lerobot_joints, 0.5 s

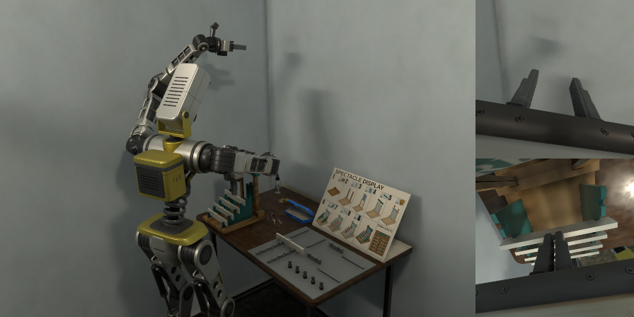R joints 69 12 -85 84 69 -88 95, 432 4 148, 0 0 -100, -39 -92 0, 5. L joints 135 12 -74 61 -105 64 37, 539 -8 848, 90 -39 -17, -39 -92 0, 48. Torso joints 456. Base. Camera -1162 -1115 1018, 78 53 -33, 55 -84 -6
{"right_j1.pos": 68.5, "right_j2.pos": 11.9, "right_j3.pos": -85.1, "right_j4.pos": 84.2, "right_j5.pos": 69.4, "right_j6.pos": -88.0, "right_j7.pos": 94.6, "right_grip.pos": 4, "left_j1.pos": 135.4, "left_j2.pos": 12.2, "left_j3.pos": -74.4, "left_j4.pos": 60.5, "left_j5.pos": -105.1, "left_j6.pos": 64.2, "left_j7.pos": 37.0, "left_grip.pos": 44, "t1.pos": 456.1, "forward.pos": 0.0, "left.pos": 0.0, "turn_left.pos": 0.0}

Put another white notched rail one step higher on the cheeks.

{"right_j1.pos": 67.5, "right_j2.pos": 11.7, "right_j3.pos": -85.6, "right_j4.pos": 83.2, "right_j5.pos": 68.5, "right_j6.pos": -87.0, "right_j7.pos": 94.1, "right_grip.pos": 0, "left_j1.pos": 135.4, "left_j2.pos": 12.1, "left_j3.pos": -74.4, "left_j4.pos": 60.4, "left_j5.pos": -105.1, "left_j6.pos": 64.2, "left_j7.pos": 36.9, "left_grip.pos": 44, "t1.pos": 456.0, "forward.pos": -0.1, "left.pos": 0.0, "turn_left.pos": 0.0}
